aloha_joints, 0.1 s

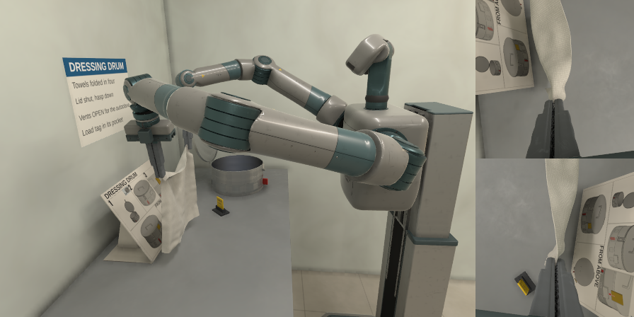R joints 125 21 -126 71 -43 76 -55, 709 -137 362, 0 21 -98, 100 0 0, 2. L joints 112 28 -99 72 -64 89 -46, 708 157 361, 1 -21 -98, -100 0 -1, 2. Torso joints 707. Base. Camera 346 956 667, 14 -94 -31, -99 -14 -4
[1.956, 0.497, -1.733, 1.256, -1.112, 1.548, -0.811, 0.01, 2.176, 0.375, -2.193, 1.235, -0.748, 1.325, -0.962, 0.01, 0.707, 0.000, 0.000, 0.000]

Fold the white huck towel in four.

[1.956, 0.497, -1.733, 1.257, -1.112, 1.548, -0.812, 0.00, 2.176, 0.375, -2.193, 1.236, -0.748, 1.325, -0.963, 0.00, 0.707, 0.000, 0.000, 0.000]
